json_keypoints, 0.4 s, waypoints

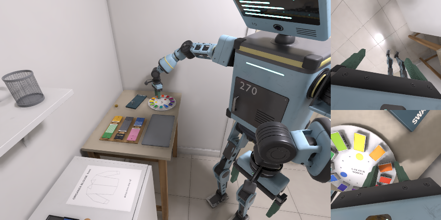R 203 -755 27, -1 1 -100, -9 -100 -1, 46. L 471 274 288, 0 0 -100, 0 -100 0, 110. Base. Camera 819 390 786, -42 -70 -57, -85 53 -3
{"right": {"points": [203.3, -755.5, 146.7, 205.7, -721.7, 26.9, 199.5, -787.9, 26.5]}, "left": {"points": [471.0, 273.7, 407.6, 471.0, 208.7, 287.6, 470.9, 338.7, 287.6]}, "base": [0.0, 0.0, 0.000]}

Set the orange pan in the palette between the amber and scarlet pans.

{"right": {"points": [202.6, -754.3, 164.0, 205.1, -720.7, 44.2, 198.8, -786.8, 43.9]}, "left": {"points": [471.0, 273.8, 407.5, 471.1, 208.8, 287.5, 471.0, 338.8, 287.5]}, "base": [-0.1, 0.0, 0.000]}
